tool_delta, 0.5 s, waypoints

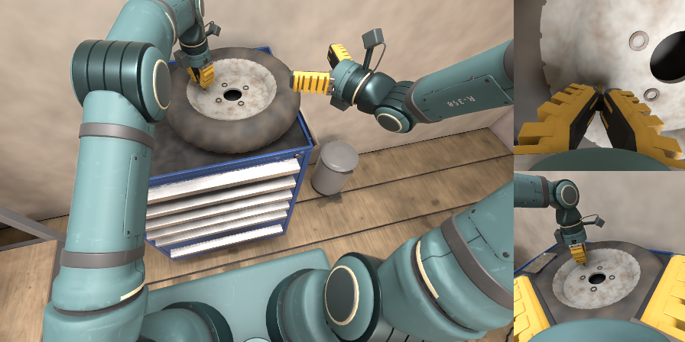R 111 332 455, -71 7 70, 70 2 71, 87. L -156 486 597, 0 100 0, 75 0 -67, 3. Camera 574, 0 86 51, 100 0 0

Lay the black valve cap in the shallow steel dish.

R500500500 L500500497500500450497
